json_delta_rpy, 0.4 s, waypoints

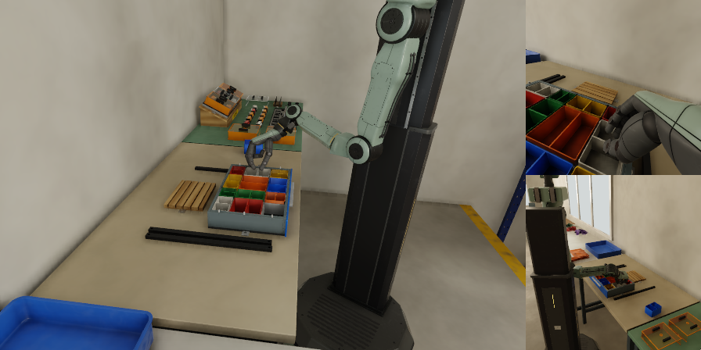R 159 -439 87, 39 16 -91, 50 -87 6, 12, tips 20 41 149, 30 72 150, 8 72 150, -13 48 79. Base. Camera 1176 304 653, -74 -52 -43, -59 81 4

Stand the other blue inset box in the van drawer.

{"arm": {"position": {"x": -64.3, "y": -54.2, "z": 26.1}, "rotation": {"roll": -2.6, "pitch": 4.8, "yaw": 0.7}, "thumb": {"thumb_x": 0.0, "thumb_y": -0.2, "thumb_z": 0.0}, "index": {"index_x": 0.0, "index_y": 0.1, "index_z": 0.0}, "middle": {"middle_x": 0.0, "middle_y": 0.1, "middle_z": 0.0}, "ring": {"ring_x": 0.0, "ring_y": 0.2, "ring_z": 1.0}}}
